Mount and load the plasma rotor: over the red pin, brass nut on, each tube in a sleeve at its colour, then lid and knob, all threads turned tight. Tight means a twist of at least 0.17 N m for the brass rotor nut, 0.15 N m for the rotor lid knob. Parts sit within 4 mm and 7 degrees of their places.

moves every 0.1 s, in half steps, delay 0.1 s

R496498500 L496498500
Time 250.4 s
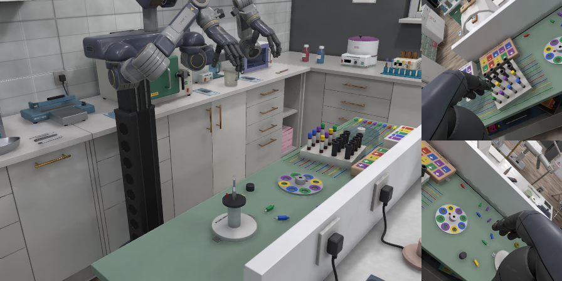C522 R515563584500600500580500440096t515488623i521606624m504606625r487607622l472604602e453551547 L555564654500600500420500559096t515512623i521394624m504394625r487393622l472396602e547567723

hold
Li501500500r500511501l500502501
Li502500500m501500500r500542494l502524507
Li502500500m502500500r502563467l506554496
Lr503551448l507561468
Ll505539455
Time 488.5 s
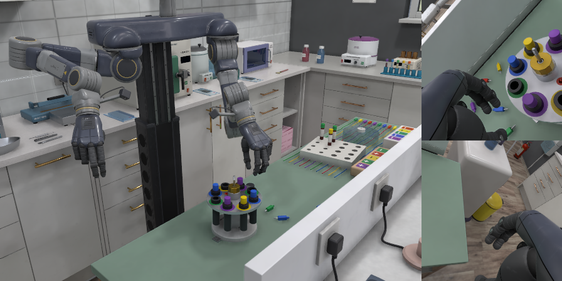C522 R426606474500600500523500403045t515517624i524577625m507577626r490540566l479539560e357542547 L536628516500600500448500585029t515475625i524431626m506432625r490459566l478461560e524625601

L582500564
L582500564
L582500564
L580500565
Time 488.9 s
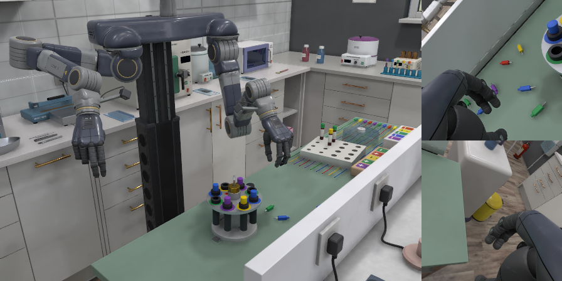C522 R426606474500600500523500403045t515517624i524577625m507577626r490540566l479539560e357542547 L554628530500600500448500586029t515475625i524431626m506432625r490459566l478461560e526628609

L579500567
L577500569
L575502571
L574500574
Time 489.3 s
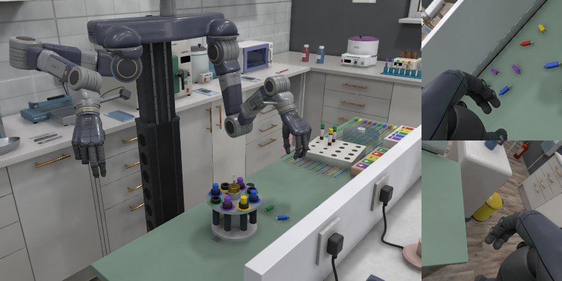C522 R426606474500600500523500403045t515517624i524577625m507577626r490540566l479539560e357542547 L572629545500600500448500586029t515475625i524431626m506432625r490459566l478461560e527629615

L572500576
L570502578
L566502581
L563500583
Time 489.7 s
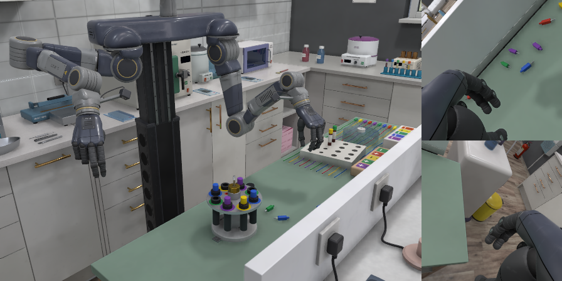C522 R426606474500600500523500403045t515517624i524577625m507577626r490540566l479539560e357542547 L587629562500600500448500586029t515475625i524431626m506432625r490459566l478461560e529629618

L561500585
L559500585
L557500588
L553500590
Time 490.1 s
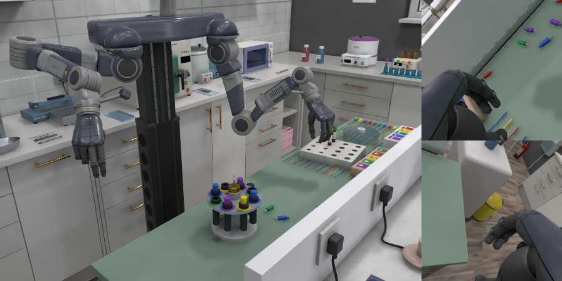C522 R426606474500600500523500403045t515517624i524577625m507577626r490540566l479539560e357542547 L601629581500600500448500586029t515475625i524431626m506432625r490459566l478461560e535628619

L551500590
L549502591
L547502591
L548500593
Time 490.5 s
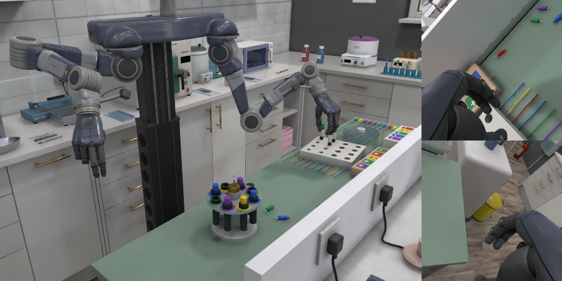C522 R426606474500600500523500403045t515517624i524577625m507577626r490540566l479539560e357542547 L612630601500600500448500586029t515475625i524431626m506432625r490459566l478461560e542625622

L548500593
L547500589
L542500579
L535504568
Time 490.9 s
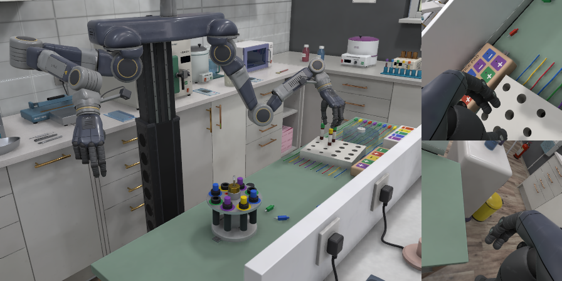C522 R426606474500600500523500403045t515517624i524577625m507577626r490540566l479539560e357542547 L623630620500600500448500586029t515475625i524431626m506432625r490459566l478461560e552620627

L522514546
L511522523
L503514508
L498504502
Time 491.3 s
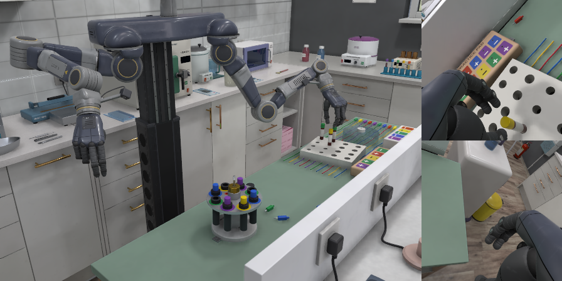C522 R426606474500600500523500403045t515517624i524577625m507577626r490540566l479539560e357542547 L626633627500600500448500586029t515475625i524431626m506432625r490459566l478461560e554619629

hold
hold
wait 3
L498500500
hold
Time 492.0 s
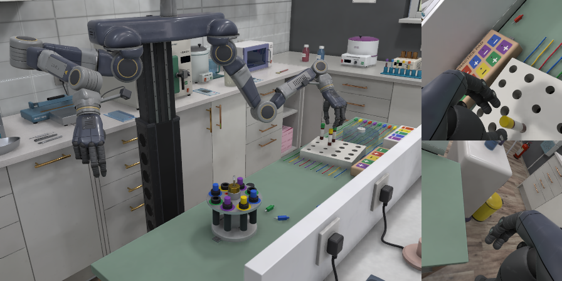C522 R426606474500600500523500403045t515517624i524577625m507577626r490540566l479539560e357542547 L626634626500600500448500586029t515475625i524431626m506432625r490459566l478461560e554620629

L498498500
hold
hold
L498516502
L498534502t500495500i500505500m500504500
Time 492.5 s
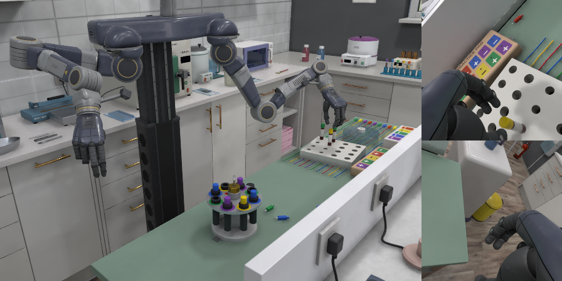C522 R426606474500600500523500403045t515517624i524577625m507577626r490540566l479539560e357542547 L626635626500600500448500586029t515475625i524431626m506432625r490459566l478461560e553620629

L498536502t500494500i500506500m500505500
L498526502t500494500i500506500m500505500
L498514502t500495500i500506500m500505500
Lt500495500i500506500m500505500
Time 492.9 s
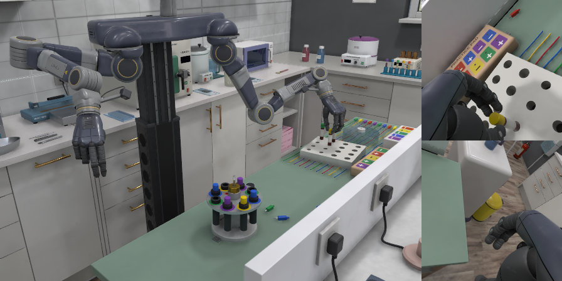C522 R426606474500600500523500403045t515517624i524577625m507577626r490540566l479539560e357542547 L626641626500600500448500586016t515469625i524438626m506437625r490459566l478461560e550622629

Lt500495500i500506500m500505500
Lt500499500i499507500m500505500
L498494502t500496499i499503499m500501499
L498468502t500491497i499503498m500502498r500500499l501499499
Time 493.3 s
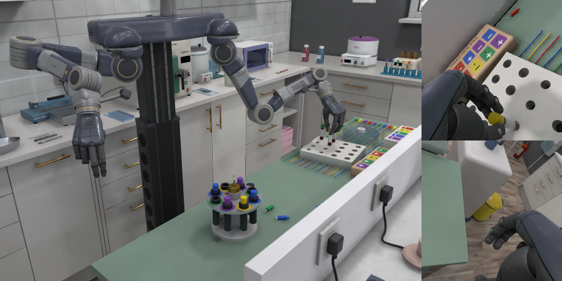C522 R426606474500600500523500403045t515517624i524577625m507577626r490540566l479539560e357542547 L626641626500600500448500586011t515469625i524443626m506442626r490459566l478461560e551622629

L498442496t501485496i499504498m500503498r500500497l501499497
L482440468t501489497i499504499m500503499
L464452438t501491497i499505498r500500497l501500497
L452468417m500504498r500500497l501500498
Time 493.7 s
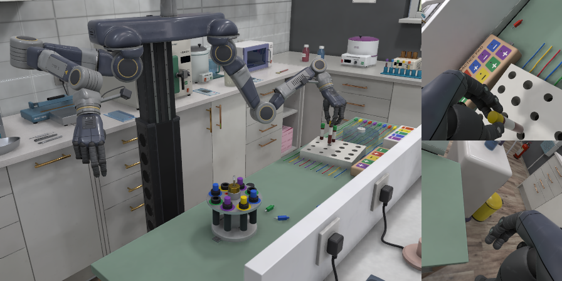C522 R426606474500600500523500403045t515517624i524577625m507577626r490540566l479539560e357542547 L622629619500600500448500585010t515465625i524441626m506440625r490459563l479461557e552621627

L449480410500502500500t501491497i499506498m500505498l501500498
L449484410t501489497r500500497l500500498
L449484410498502500500i498507498m500505498l500500498
L449484410r500499497l500500498
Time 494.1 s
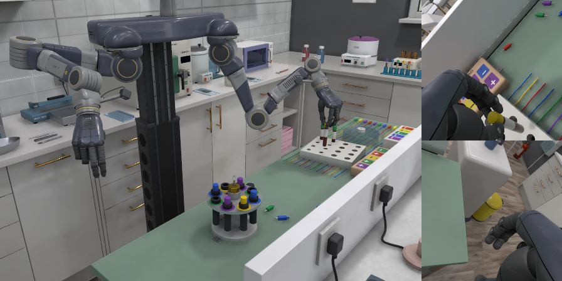C522 R426606474500600500523500403045t515517624i524577625m507577626r490540566l479539560e357542547 L610625598500600501449500586010t515466624i524442626m506440625r490460560l479461554e544624621

L449484412r500499497l500499498
L449482412498502500500
L447482412
L443484414500502500500t502488496r500499499l500499499
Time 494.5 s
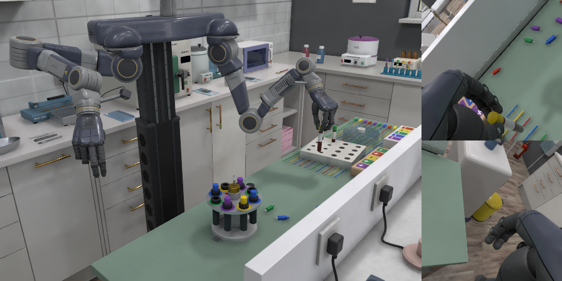C522 R426606474500600500523500403045t515517624i524577625m507577626r490540566l479539560e357542547 L599621578501600500450500587010t515466625i524442626m507441625r490459557l478460552e539626617

L439484417
L436482419498502502500
L434482421
L432482424500502500500
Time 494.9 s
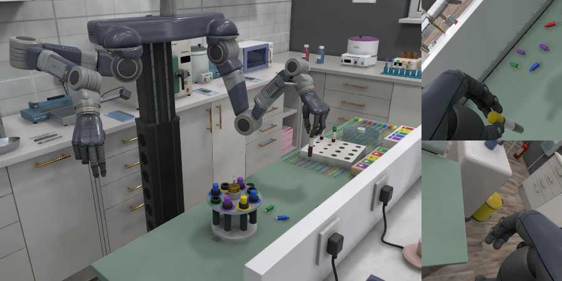C522 R426606474500600500523500403045t515517624i524577625m507577626r490540566l479539560e357542547 L584617559500600500451500587009t515466624i524441626m507441625r490458557l478459551e536626612

L428482426
L425482429498502500500
L423484431
L421482435498502500500
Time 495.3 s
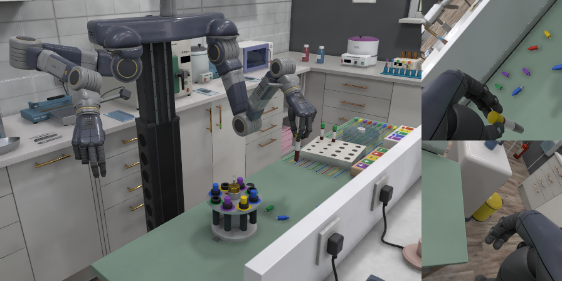C522 R426606474500600500523500403045t515517624i524577625m507577626r490540566l479539560e357542547 L568614542500600500452500588009t515466624i524441626m507441625r490458557l478459551e534624605

L418482440
L416484442500502500500
L415484444
L413482446500502500500
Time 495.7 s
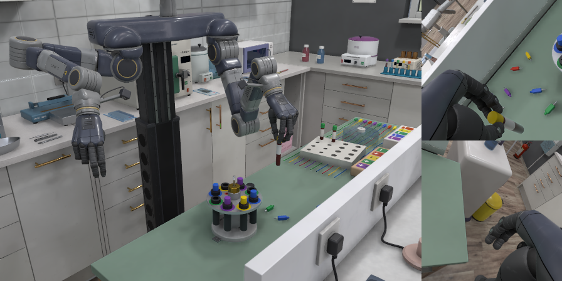C522 R426606474500600500523500403045t515517624i524577625m507577626r490540566l479539560e357542547 L549610528500600500453500588009t515466624i524441626m507441625r490458557l478459551e531621597

L413482448
L411484448498502502500
L411484448
L413482448500502500500
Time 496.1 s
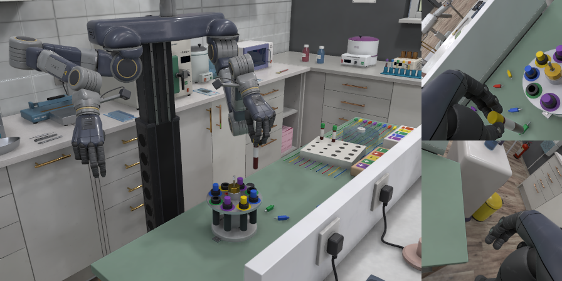C522 R426606474500600500523500403045t515517624i524577625m507577626r490540566l479539560e357542547 L529607516500600500454500589009t515466624i524441626m507441625r490458557l478459551e526616587

L413484448e476466453
L422494455498502500500
L437506465
L461520481
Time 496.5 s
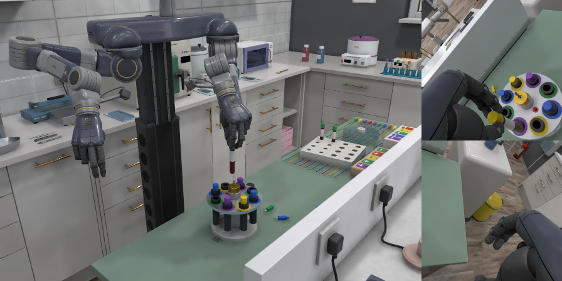C522 R426606474500600500523500403045t515517624i524577625m507577626r490540566l479539560e357542547 L511606505500600500455500589009t515465624i524441626m507441625r490458557l478459551e521611579

L485528494
L498520502
hold
hold
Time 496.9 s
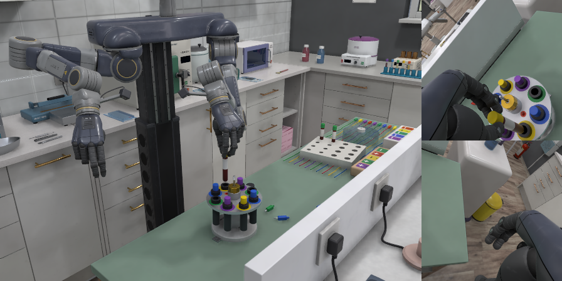C522 R426606474500600500523500403045t515517624i524577625m507577626r490540566l479539560e357542547 L509610504500600500455500590009t515465624i524441626m507441625r490458557l478459551e520612580

hold
hold
hold
hold
L503498506
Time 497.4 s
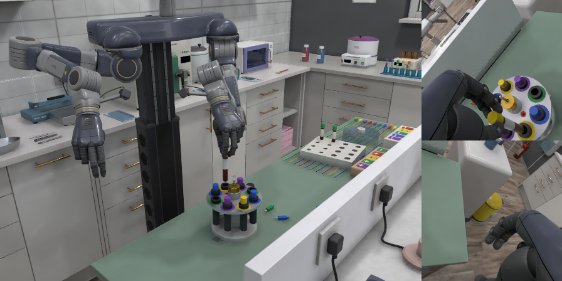C522 R426606474500600500523500403045t515517624i524577625m507577626r490540566l479539560e357542547 L509610504500600500455500590009t515465624i524441626m507441625r490458557l478459551e520612580

hold
hold
hold
L498510502498500500500
L499520504496500500500
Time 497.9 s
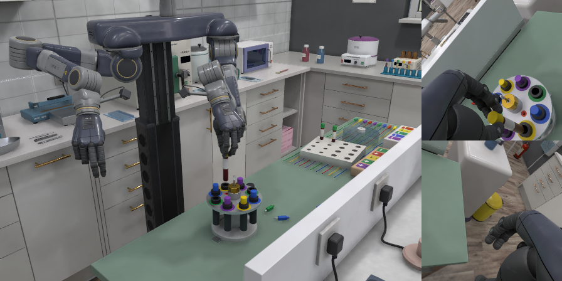C522 R426606474500600500523500403045t515517624i524577625m507577626r490540566l479539560e357542547 L509610504500600499455501590009t515465624i524441626m507441625r490458557l478459551e520613581

L500526504496500500500
L500530504
L500544504
L500558504
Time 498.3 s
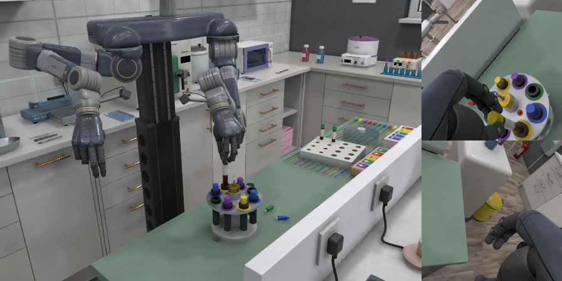C522 R426606474500600500523500403045t515517624i524577625m507577626r490540566l479539560e357542547 L509617504500600498455502589009t515465624i524441626m507441625r490458557l478459551e520617586

L500562504
L500556504
L500544504
L500530504t501492498i499505498m499504498r500499499
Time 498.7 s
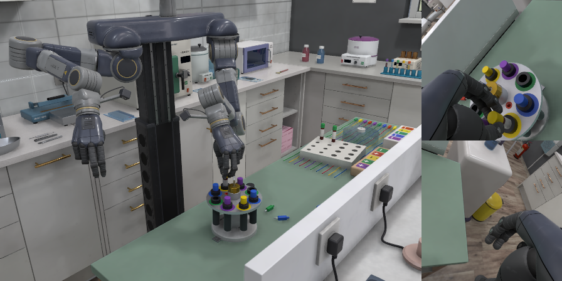C522 R426606474500600500523500403045t515517624i524577625m507577626r490540566l479539560e357542547 L509630504500600498455502589009t515466624i524441626m507441625r490458557l478459551e519621593

L500516502t500497499i500502499m500501499
L500506502t500501500i500499500m500499500r500501500
Lt500502500i500498500m501498500r500501500
Lt500503500i500497500m500497500
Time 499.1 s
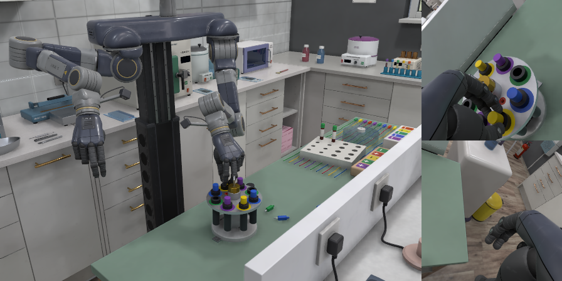C522 R426606474500600500523500403045t515517624i524577625m507577626r490540566l479539560e357542547 L509633504500600498455502590012t515467625i524440626m506440625r490458556l478459551e519622594

Lt500504500i500496500m500495500
Lt500507500i500490500m500491500r500502503l500500503
Li500492500m500494500r500501506l500501503
L500496504i500496500r500501505l501502506
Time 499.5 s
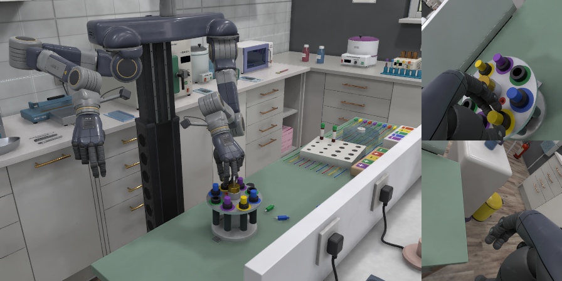C522 R426606474500600500523500403045t515517624i524577625m507577626r490540566l479539560e357542547 L509633504500600498455502590025t515473625i524433626m507432625r490459558l478459553e519622594

L507474505502500500500r500500503
L516450512504500500500r500500502l500500503
L544456529r500500502l500500502
L572478546502498500500r500500502l500500502
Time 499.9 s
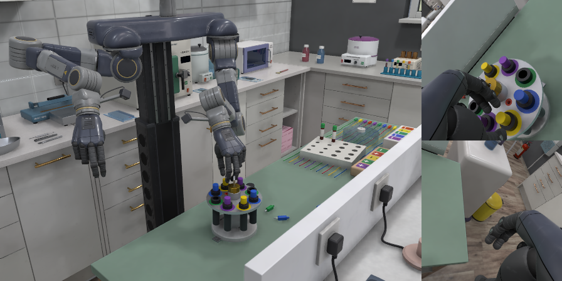C522 R426606474500600500523500403045t515517624i524577625m507577626r490540566l479539560e357542547 L512626506500600499456501590029t515475624i524431626m506431625r490460563l478460558e521621592

L587494556r500500502
L590500559r500500502
L590502559
L588504558500498500500
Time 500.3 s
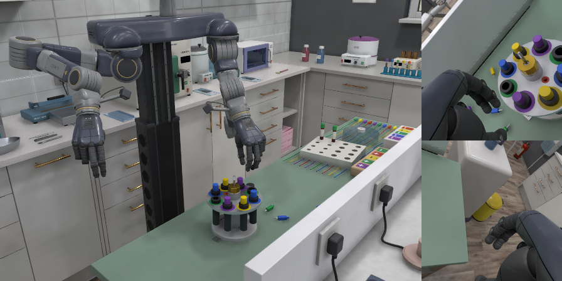C522 R426606474500600500523500403045t515517624i524577625m507577626r490540566l479539560e357542547 L531625518500600500455500589029t515475624i524431626m506431625r490460565l478461559e525625602

L587504556
L587502556
L588502558
L586502560500498500500
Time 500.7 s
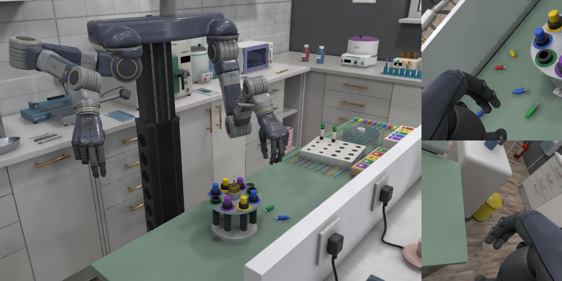C522 R426606474500600500523500403045t515517624i524577625m507577626r490540566l479539560e357542547 L551626530500600500454500589029t515475624i524431626m506431625r490460566l478461559e527628610

L582502564
L581502567500498500500
L579502569
L576502573
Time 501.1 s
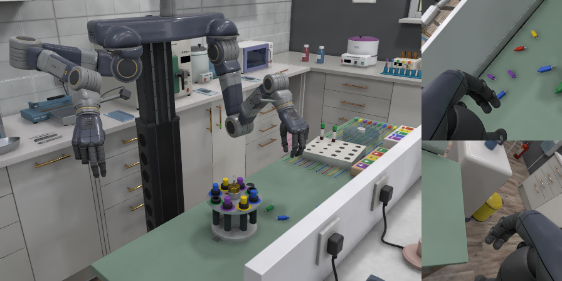C522 R426606474500600500523500403045t515517624i524577625m507577626r490540566l479539560e357542547 L570627544500600500453500588029t515475624i524431626m506431625r490460566l478461559e528628614

L572502578502498498500
L568502580
L565502583500498500500
L561502585
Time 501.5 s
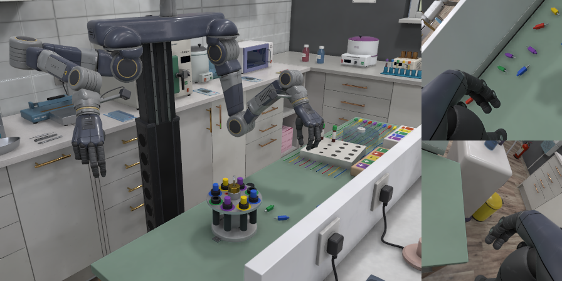C522 R426606474500600500523500403045t515517624i524577625m507577626r490540566l479539560e357542547 L585627561500600500452500588029t515475624i524431626m506431625r490460566l478461559e530629618

L557502588500498500500
L553504590
L550504593500498500500
L546502595
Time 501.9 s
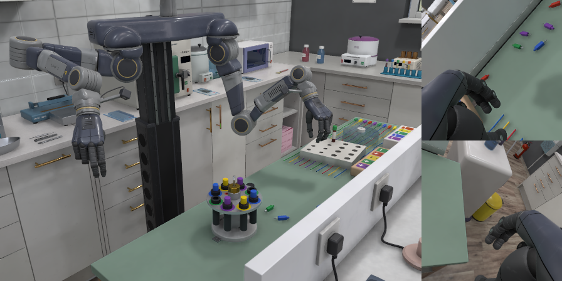C522 R426606474500600500523500403045t515517624i524577625m507577626r490540566l479539560e357542547 L598628580500600500451500587029t515475624i524431626m506431625r490460566l478461559e534628620

L542502598502498500500
L538502598
L534502599500498500500
L534502599
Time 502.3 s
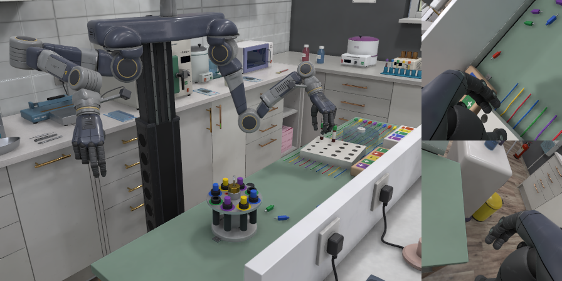C522 R426606474500600500523500403045t515517624i524577625m507577626r490540566l479539560e357542547 L607629602500600500450500587029t515475624i524431626m506431625r490460566l478461559e540626623

L534502599
L532502599500498500500
L532502599
L534502599502498500500
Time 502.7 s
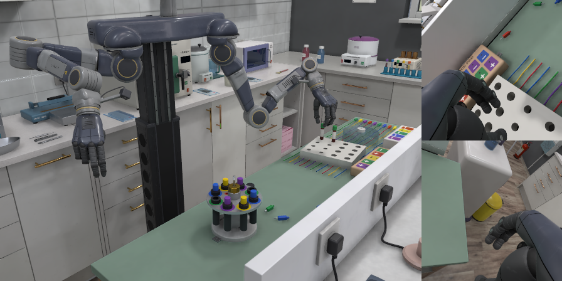C522 R426606474500600500523500403045t515517624i524577625m507577626r490540566l479539560e357542547 L615629624500600499449501586029t515475624i524431626m506431625r490460566l478461559e549622629

L529502589
L525504575
L517514552
L507522527
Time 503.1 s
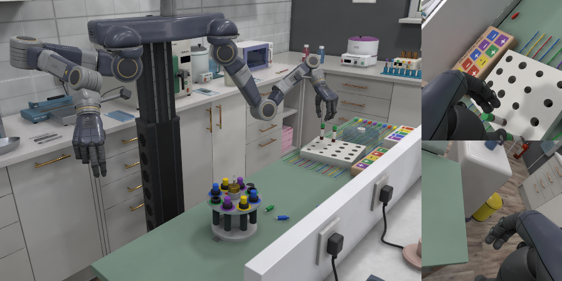C522 R426606474500600500523500403045t515517624i524577625m507577626r490540566l479539560e357542547 L621631642500600500448500586029t515475624i524431626m506431625r490460566l478461559e555618635

L501516510
L498506502
hold
hold
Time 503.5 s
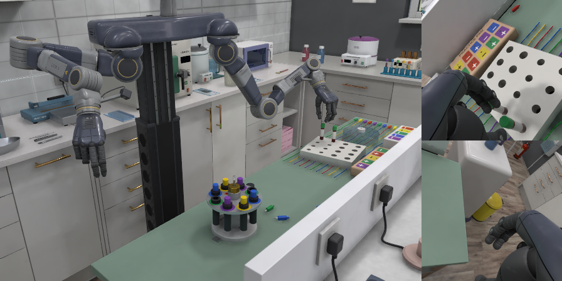C522 R426606474500600500523500403045t515517624i524577625m507577626r490540566l479539560e357542547 L622634644500600500448500586029t515475624i524431626m506431625r490460566l478461559e555619636

hold
hold
hold
L498500500
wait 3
L498516500
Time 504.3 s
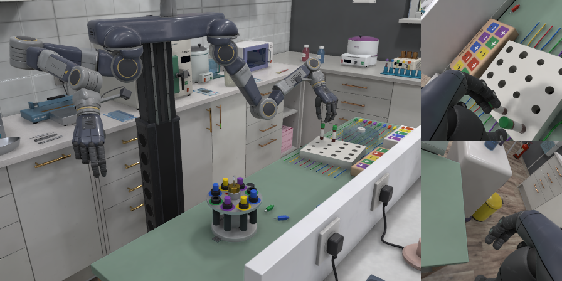C522 R426606474500600500523500403045t515517624i524577625m507577626r490540566l479539560e357542547 L622634644500600500448500586029t515475624i524431626m506431625r490460566l478461559e555619636

L498532500t500495500i500506500m500504501
L498534502
L498526502t500495500i500507500m500505500
L498514502t500495500i500507500m500506500
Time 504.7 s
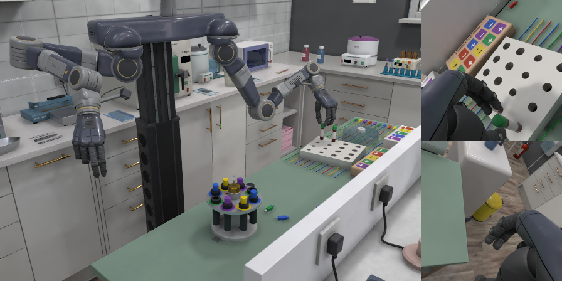C522 R426606474500600500523500403045t515517624i524577625m507577626r490540566l479539560e357542547 L622640644500600500448500586021t515471625i524436626m506434626r490460566l478461559e552621635

L498504502t500496500i500507500m500506500
Lt500495500i500507500m500506500
Lt500500499i499503499m500506499
L500494500t500498499i499504499m500502499
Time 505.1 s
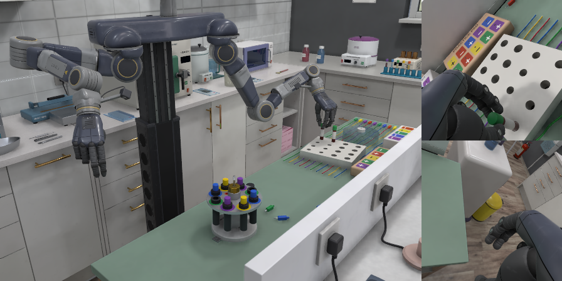C522 R426606474500600500523500403045t515517624i524577625m507577626r490540566l479539560e357542547 L622641644500600500448500586011t515468625i525443627m506441626r490460566l478461559e551621635

L500468500t501492498i499504498m500502498
L496440497t501487497i499506498m500503498r500500497l501500498
L482438468500504500500t501485496i499507498m499505498
L466450436500510500500t501487496r500500497l501500497
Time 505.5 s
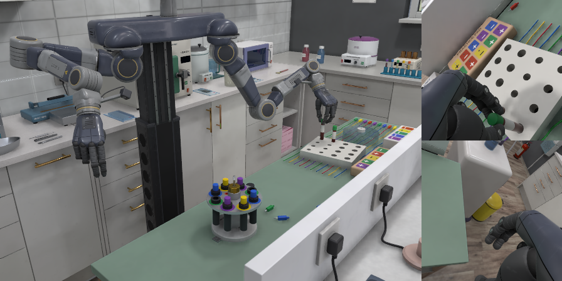C522 R426606474500600500523500403045t515517624i524577625m507577626r490540566l479539560e357542547 L621633642500600500448500586010t515467624i524444626m507441625r490460564l479461558e554619634

L456464417498514500500r500500497
L453474409498514500500i498507497m500506497l500500498e470518488
L452478407500514500500r500500497l500500498e468520500
L452480407500514500500e474516499
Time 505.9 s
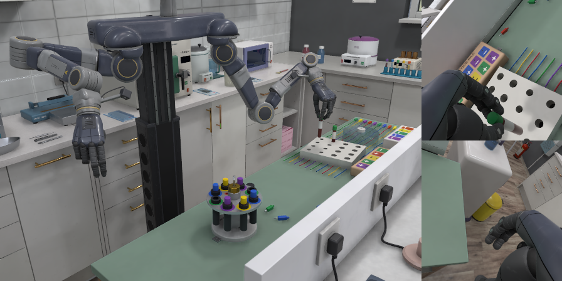C522 R426606474500600500523500403045t515517624i524577625m507577626r490540566l479539560e357542547 L612625623500600501457500590009t514467624i524444626m506441625r490460561l479461556e548623631

L452480407498514502500t502488497r500500497l500499498e481510492
L453478409498514502500e486506486
L452478407498516500500r500499498l500499498
L450478407498516500500
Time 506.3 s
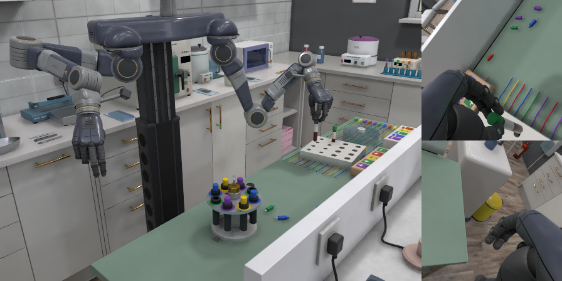C522 R426606474500600500523500403045t515517624i524577625m507577626r490540566l479539560e357542547 L601620602500600501468499595009t515467625i524444626m506442625r491460558l479460553e545625628

L449478410498514500500
L447478412498514500500m500505498r499499499l500499499
L445478414500514500500
L445478414500514500500
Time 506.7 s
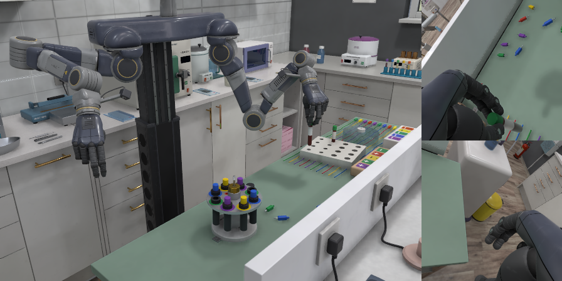C522 R426606474500600500523500403045t515517624i524577625m507577626r490540566l479539560e357542547 L589616581500600500479500598009t515467625i524444626m506441625r490459557l478459552e544624622

L443478416498514500500r500498499
L439478417498514500500
L438478419498514500500
L436478419498514500500
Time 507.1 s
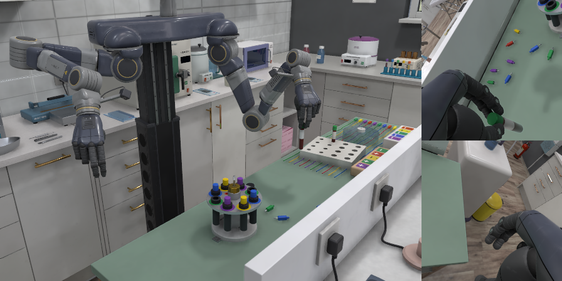C522 R426606474500600500523500403045t515517624i524577625m507577626r490540566l479539560e357542547 L576611562501600500490500599009t515467625i524444626m507441625r490457556l478458551e545622614

L434478421500516502500
L432478424500516500500
L432478424498514500500
L430478426498514500500
